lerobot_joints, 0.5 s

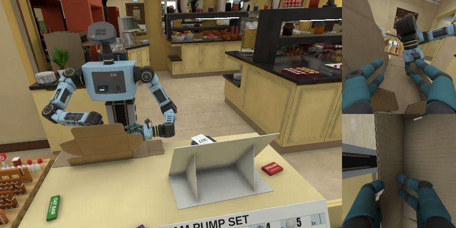R joints 56 16 -71 90 86 -102 65, 339 8 834, -48 10 -87, 88 12 -46, 0, tips 18 -11 129, 19 3 129, -19 5 129, -19 -8 129. L joints 0 29 0 100 115 -80 22, 430 140 922, 12 -99 -4, -97 -12 23, 65, tips 19 41 131, 19 -41 131, -19 -41 131, -19 40 131. Torso joints 662. Base. Camera 1369 351 1491, -90 2 -44, 4 100 -3
{"right_j1.pos": 55.8, "right_j2.pos": 15.5, "right_j3.pos": -71.0, "right_j4.pos": 89.5, "right_j5.pos": 86.0, "right_j6.pos": -101.7, "right_j7.pos": 65.5, "right_grip.pos": 0, "right_thumb_x.pos": 17.9, "right_thumb_y.pos": -11.1, "right_thumb_z.pos": 129.3, "right_index_x.pos": 18.6, "right_index_y.pos": 2.9, "right_index_z.pos": 128.9, "right_middle_x.pos": -18.6, "right_middle_y.pos": 5.3, "right_middle_z.pos": 128.8, "right_ring_x.pos": -18.6, "right_ring_y.pos": -8.4, "right_ring_z.pos": 129.4, "left_j1.pos": 0.0, "left_j2.pos": 28.5, "left_j3.pos": 0.5, "left_j4.pos": 99.6, "left_j5.pos": 115.0, "left_j6.pos": -79.6, "left_j7.pos": 22.4, "left_grip.pos": 58, "left_thumb_x.pos": 19.0, "left_thumb_y.pos": 40.6, "left_thumb_z.pos": 130.9, "left_index_x.pos": 18.6, "left_index_y.pos": -40.7, "left_index_z.pos": 131.5, "left_middle_x.pos": -18.6, "left_middle_y.pos": -41.1, "left_middle_z.pos": 131.0, "left_ring_x.pos": -18.6, "left_ring_y.pos": 40.4, "left_ring_z.pos": 130.9, "t1.pos": 661.9, "forward.pos": 0.0, "left.pos": 0.0, "turn_left.pos": 0.0}

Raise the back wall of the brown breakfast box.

{"right_j1.pos": 56.0, "right_j2.pos": 14.9, "right_j3.pos": -71.2, "right_j4.pos": 88.4, "right_j5.pos": 86.1, "right_j6.pos": -102.0, "right_j7.pos": 65.3, "right_grip.pos": 0, "right_thumb_x.pos": 18.9, "right_thumb_y.pos": 6.9, "right_thumb_z.pos": 120.4, "right_index_x.pos": 18.6, "right_index_y.pos": -16.1, "right_index_z.pos": 118.9, "right_middle_x.pos": -17.6, "right_middle_y.pos": -24.8, "right_middle_z.pos": 106.8, "right_ring_x.pos": -18.6, "right_ring_y.pos": 23.6, "right_ring_z.pos": 105.4, "left_j1.pos": -8.0, "left_j2.pos": 27.0, "left_j3.pos": 3.2, "left_j4.pos": 104.9, "left_j5.pos": 112.1, "left_j6.pos": -79.6, "left_j7.pos": 7.2, "left_grip.pos": 58, "left_thumb_x.pos": 19.0, "left_thumb_y.pos": 40.8, "left_thumb_z.pos": 130.9, "left_index_x.pos": 18.6, "left_index_y.pos": -41.0, "left_index_z.pos": 131.5, "left_middle_x.pos": -18.6, "left_middle_y.pos": -39.2, "left_middle_z.pos": 131.1, "left_ring_x.pos": -18.6, "left_ring_y.pos": 40.8, "left_ring_z.pos": 130.9, "t1.pos": 661.5, "forward.pos": 0.0, "left.pos": 0.0, "turn_left.pos": 0.0}
